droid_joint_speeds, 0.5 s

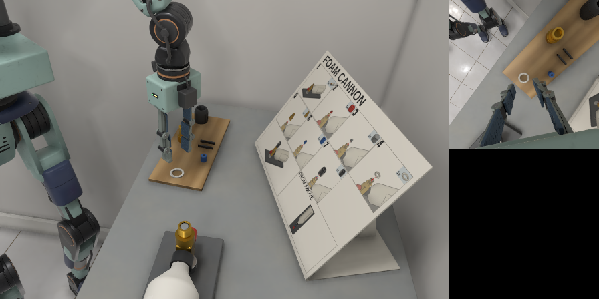R joints -34 40 0 108 0 33 35, 422 265 89, 0 0 -100, 1 100 0, 44. Torso joints 435. Camera 951 -175 620, -52 59 -61, 73 68 4

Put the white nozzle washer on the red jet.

[-0.01, 0.03, 0.00, 0.00, -0.01, -0.02, -0.01, 0.68, 0.000]
